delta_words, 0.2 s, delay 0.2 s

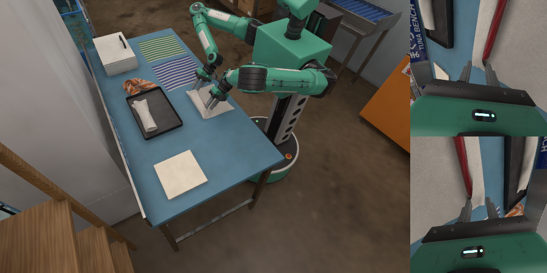R -69 914 1060, -58 76 -31, -67 -65 -36, 33. L 14 915 896, -58 76 -30, 67 65 36, 33. Base. Camera 967, -1 80 60, 100 1 0

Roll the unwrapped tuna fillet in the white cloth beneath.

R right 13 up 5 away 8 tipaway 6 tipright 11 open 7 L right 13 up 5 away 8 tipaway 6 tipright 11 open 7 B500500500
